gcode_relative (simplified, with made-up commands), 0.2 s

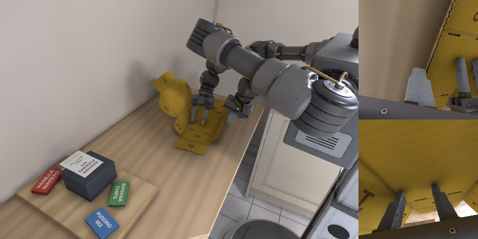R 533 27 923, -16 60 -78, -96 -27 -1, 44. L 391 -10 969, 34 -12 -93, 91 29 30, 0. Base. Camera 49 785 1517, 52 -66 -55, -77 -63 3

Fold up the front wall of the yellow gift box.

T1 G91 G1 X0.0 Y0.0 Z0.0 A0.0 B0.0 C0.0 S44.6
T2 G91 G1 X11.5 Y1.9 Z1.5 A4.8 B1.3 C1.9 S0.4
